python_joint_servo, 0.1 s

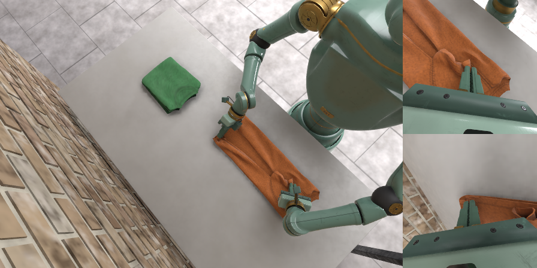R joints 10 34 -29 111 28 -74 -26, 480 -248 824, 65 1 -76, -76 6 -65, 2. L joints 57 20 -66 57 135 -120 -76, 424 116 835, -59 -37 -72, -53 85 0, 3. Torso joints 364. Base. Camera 729 3 1979, -16 -26 -95, -74 67 -6
right.servo_j([0.170, 0.593, -0.506, 1.933, 0.484, -1.288, -0.457])
right.gripper.move(0.002)
left.servo_j([0.996, 0.347, -1.146, 0.989, 2.363, -2.102, -1.324])
left.gripper.move(0.003)
torso.move(0.364)
base.move(0.000, 0.000, 0.000)

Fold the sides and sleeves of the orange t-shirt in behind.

right.servo_j([0.170, 0.593, -0.506, 1.933, 0.483, -1.287, -0.457])
right.gripper.move(0.000)
left.servo_j([0.991, 0.349, -1.145, 0.988, 2.358, -2.099, -1.330])
left.gripper.move(0.005)
